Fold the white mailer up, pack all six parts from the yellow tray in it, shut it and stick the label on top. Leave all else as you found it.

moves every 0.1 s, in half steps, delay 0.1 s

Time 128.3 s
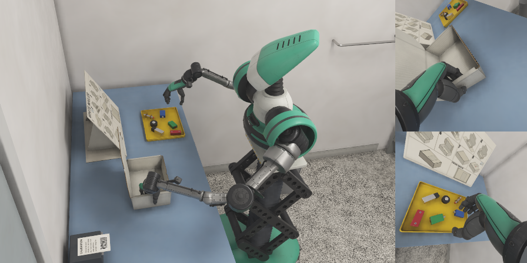C538 R485797680500600500401500515052t515513624i521580625m504581625r488581622l473583609e581787696 L469821532501600492522492403004t517461622i525443624m505442623r488441621l473440609e551772493

hold
Li498518492
hold
hold
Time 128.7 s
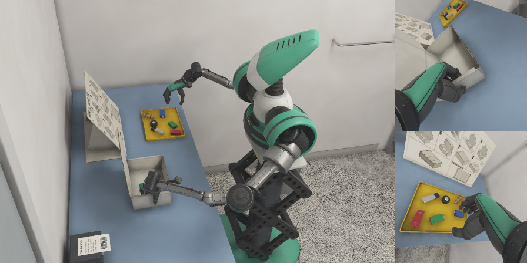C538 R485797679500600500401500515052t515513624i521580625m504581625r488581622l473583609e581787696 L470821532502600492522492403004t516460622i522442624m505441623r488441621l473440609e551772493

hold
L499500499500500500500t503471486i500519491
Rt500498500i500503501m500501500
Rt500491501i501510502m501506501r500491498l501496500
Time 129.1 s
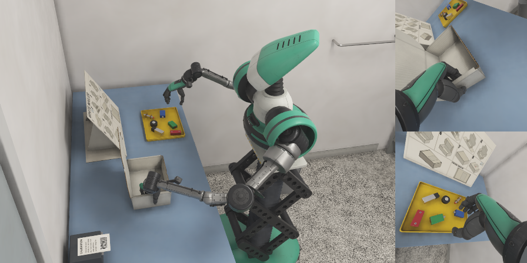C538 R485797679500600500401500515052t515513624i521581625m504581625r488581622l473583609e581787696 L470821532502600492522492403004t516460622i523442624m504441623r487441621l473440609e551772493

Rt500482501i502517501m501515501r501472483l503475495 Lt502471485i496516493r500504499
Rt500478499i502517499m502521500r502460460l506461479
Rt500484497i502515497m502519499r502470454l506463458
Rr502488466l504482460 Li498519492
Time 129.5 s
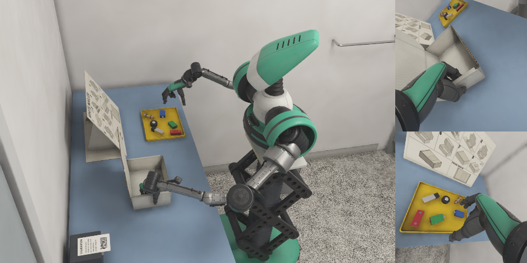C538 R485797679500600500401500515091t515493625i523599626m505599626r489545593l476549597e581787696 L470821532502600492522492403004t516460622i521442624m504441623r487441621l473440609e551772493

Rr501498485l501496476
Rt500498500i500501500l500500492
Rr500501496l500500495 Li500520491r501505498
hold
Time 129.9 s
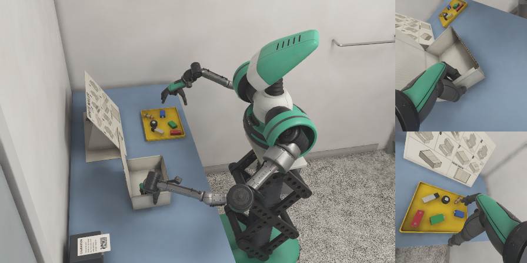C538 R485797679500600500401500515096t515488623i524606624m506606625r490539570l479539563e581787696 L470821532502600492522492403004t516460622i521442624m504441623r487441621l473440609e551772493

R499500499500498500500t500507502i500498501m500498500 Lt502475488i497516493m500507497r501504499
R486510480500476500500i500495501m500495500 Lt499488496i492506498m500502499r500501500
R469524458500446500500t500508501i500494501m500493500 Lt499499499i494498500m500499500r499500500
R456534445500428500500t500510500i500490500m500490500 Lt500500499i498498500m500498500r500499500l500499500
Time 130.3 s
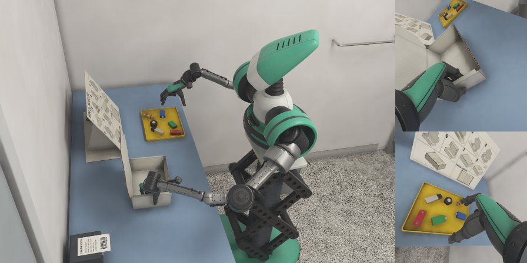C538 R483798677500600500400500504094t515493624i524602625m506603625r490541567l479539560e581787697 L470821532501600492522492403005t515462623i523443624m504441623r487441622l473440609e551772493

R453536442500422500500t500502500i500495500m500499500 L499500501t501498499i499499500m500501500r500501500
R455534441501422501500t500514501i500492501m500493500r500500498l500501498 L499470501t500498500i499499500m500499500r500500499
R455534441500422503500t500502500i500498500m500496500r500500499l500500499 L499430504t500501500i500497500m500497500r500497500l500496500
R455534441499422501500t500507500i500493500m500490500 L497398506t500511501i500490501m500489501r500491499l500490500
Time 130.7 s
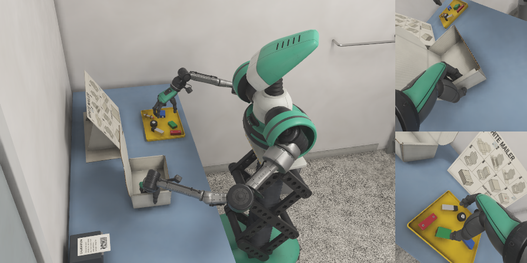C538 R474806665501600501413501451076t515504625i524593626m506595625r490541565l478539559e572783701 L469817532502600492522492403009t515464623i522440625m504440623r487440621l473439609e551772493

R457532444499424501500t500507499i500491499m500488500r500500501 L500392506500498500500t500508501i500494501m500494501r500494500l499496500
R470520462499448501500t500509499i500489500m500488500 L516418484506478503500t500510501i499493500m500492501r500493500l499493500
R486508483499478501500t500509500i500489500m500488500 L537456455510452507500t500503501i499498500m500498501r500498501l499498500
Rt500505500i500496500m500497500 L552480433513436510500t500508500i499493500m500492501r501493500l500492500
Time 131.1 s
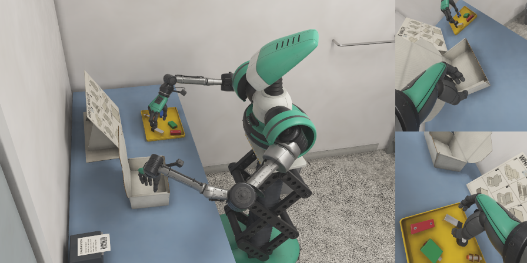C538 R466812655501600501442501418052t515513624i523581626m506580625r490540566l478539559e556778701 L472798530500600495538496407028t515474624i521431625m504430625r487431621l472430609e556767485

Rt501517498i499491499m500492498r500500498l501501498 L556482429514434511500t500503500i500497500m500497500r501498500l500497500e621498418
R503498500499500501500t500501500i500497500m500497500r499500500l501500500 L556484432517434511500t500507500i500493500m500493500r500493500l500493500
Rt500503500i500497500m500497500 L555486433516434510500t500502500i500498500m500498500r500498500l500498500
Rt500495501i501501500m500501501r500500501 L554484435514432511500t500507500i500493500m500493500r500493500l500494500
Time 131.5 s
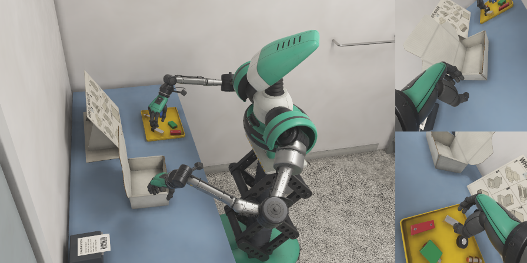C538 R467811655500600500442500418038t515521624i523575625m506575625r490540565l479539558e556778701 L482795517492600503572508431039t515479624i521426625m504424625r488426621l472424609e576766472

Rt500498500l500500501 L552484436513434510500t500507500r500494500l500495500
R500498500 L537488457510456507500i500495500m500497500l500495500
Ll500497500
L500500497
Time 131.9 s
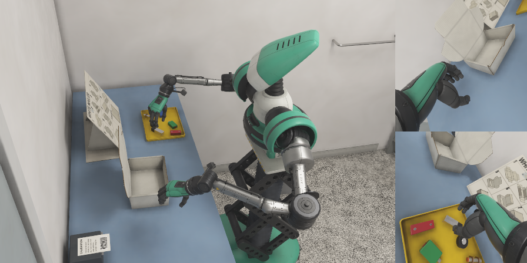C538 R467811655500600500442500418042t515518624i524575625m506575625r490540566l479539560e556778701 L491792507483598506591518463051t515486624i521420625m504419625r487420621l472418609e598755464

hold
R497502500 L500500500
R496532499
R489568497t500502500i500499500m500498500
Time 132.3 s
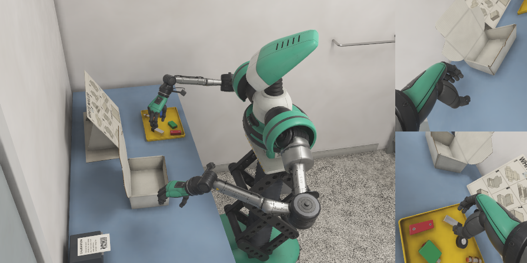C538 R466812655500600500442500418042t515518624i524575625m506575625r490540566l479539560e556778701 L491792507484598506591517463052t515487624i521420625m504420625r487419621l472417609e599754464

R489576497i499500500m500499500
R493558499t501513498i499495500m500494499r500500498l500500498
R499532499t500503500i500497500m500497500r499500500l501500500
R501514499t500503500i501496500m500495500r500500501l500500501
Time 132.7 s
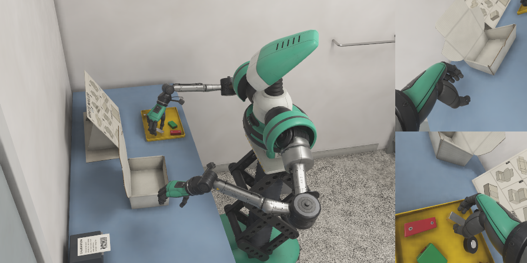C538 R465826655500600500442500418033t516524624i523573625m506572625r490540565l479539559e556782698 L491792507484599506591517463052t515487624i521420625m504420625r487419621l472417609e599754464

Rt499495501i501496501m500496501r500500501l500500501
Ri500496500m500496500
R500492500i500495500m500495500
R500480500i500494500m500495500
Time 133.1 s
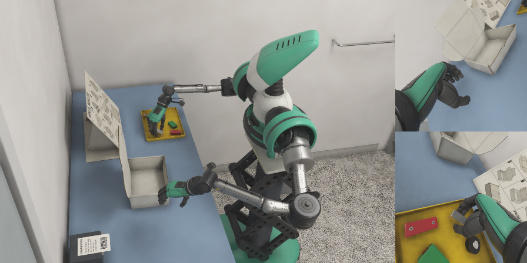C538 R465827654500600500442500418031t515522624i524568625m506567625r490540566l479539560e556783698 L491792507484599506591517463052t515487624i521420625m504420625r487419621l472417609e599754464

R500448500m500495500
R501418501i500495500m500495500
R501430501i500494500m500495500
R500470500i500494500m500495500
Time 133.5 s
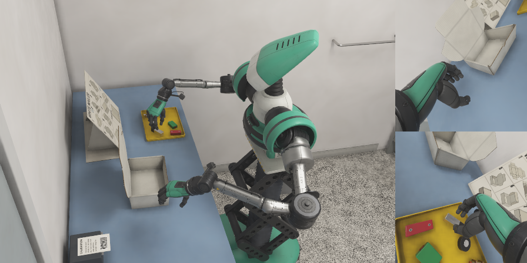C538 R465815655499600500442500418025t515521624i524562626m506561625r490540566l479539560e555780700 L491792507484599506591517463052t515487624i521420625m504420625r487419621l472417609e599754464

R500496500i500494500m500495500
Ri500494500m500495500
Ri500494500m500495500
Rt501507499i499497499m500498499
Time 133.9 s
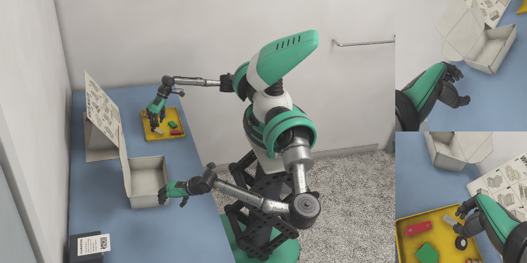C538 R465813655500600500442500418019t515521624i524555626m506554626r490540566l479539560e555778700 L491792507484599506591517463052t515487624i521420625m504420625r487419621l472417609e599754464

Rt502523495i497490496m499491496r500500498l500500498
R503498500t500506500i500498500m500498500r500499500l501500500
Rt499503501r500500501
Rt499499502r500500501l500500501
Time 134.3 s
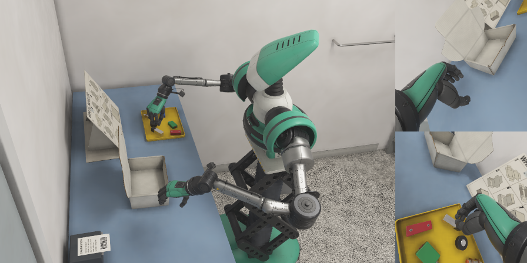C538 R465813655500600500442500418000t516534623i523549625m506549624r490540566l479539559e555778700 L491792507484599506591517463052t515487624i521420625m504420625r487419621l472417609e599754464

Rt500503501
Rt500506500
R500498500t500501500i499508499m500509500
R500492500t500494500i501515500m500515500
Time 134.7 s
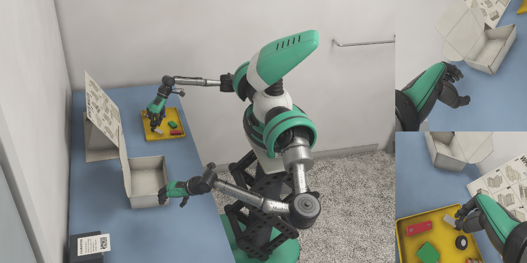C538 R465813655500600500442500418000t515536624i524550626m506551625r490540566l478539560e555778700 L491792507484599506591517463052t515487624i521420625m504420625r487419621l472417609e599754464

R500488500t500487500i501519500m500519500
Rt500484500i500519500m500517500
Rm500511500
hold
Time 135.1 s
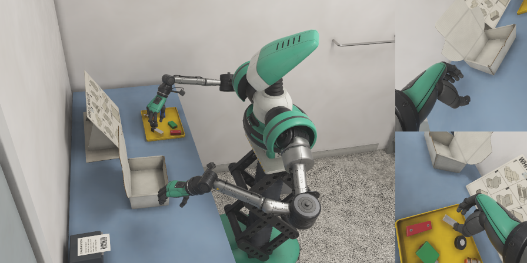C538 R465811655500600500442500418034t515522624i524571625m506572625r490540566l478539560e555778701 L491792507484599506591517463052t515487624i521420625m504420625r487419621l472417609e599754464

hold
Ri500501500
R500514500
R500550500
R499576501t500504500i500496500m500496500
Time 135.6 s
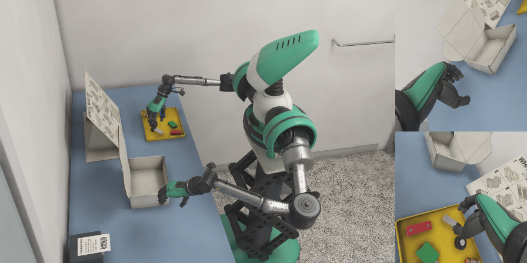C538 R465812655500600500442500418042t515518624i524575625m506575625r490540566l478539560e555778701 L491792507484599506591517463052t515487624i521420625m504420625r487419621l472417609e599754464

R500570500t501508499i500497500m500497499r500500499
R500544500t500501500i500499500m500499500r499500500
R500520500t500504500i500496500m500496500r499500500
R500508500r500500501
